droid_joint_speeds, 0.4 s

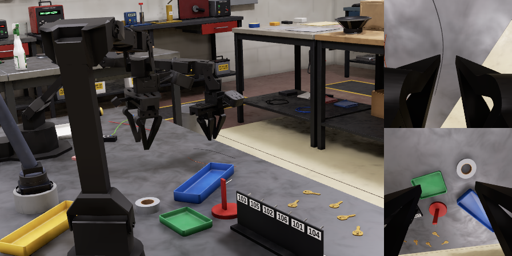R joints 59 -8 108 1 82 61, 216 -205 179, -2 -1 -100, 3 100 -1, 66. L joints 31 48 49 2 82 -35, 539 173 45, 0 -3 -100, 92 40 -1, 19. Camera -95 -1285 497, 35 90 -26, 92 -38 -6

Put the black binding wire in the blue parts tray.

[0.00, 0.00, 0.00, 0.00, 0.00, 0.00, 0.00, 0.04, 0.08, 0.13, -0.04, -0.15, 0.02, 0.72]
